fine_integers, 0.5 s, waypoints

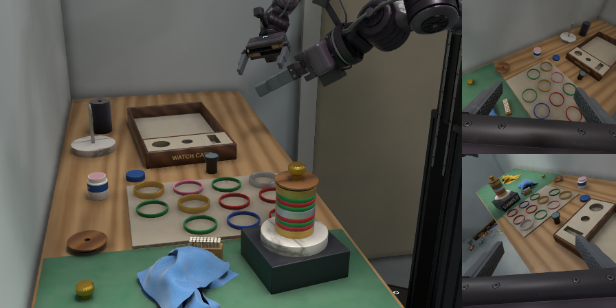R 377 -237 213, 38 83 -42, 83 -50 -24, 110. L 458 332 323, 67 -51 -54, -61 -79 -1, 110. Base. Camera 688 1311 587, -14 -92 -37, -99 15 0
37701,-23678,21335,-19762,-9180,-10640,11000,45764,33152,32308,23839,-8198,13130,11000,0,0,0

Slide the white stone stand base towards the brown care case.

37400,-23898,21434,-19736,-9174,-10668,11000,45440,32907,32556,23848,-8223,13153,11000,1836,913,595
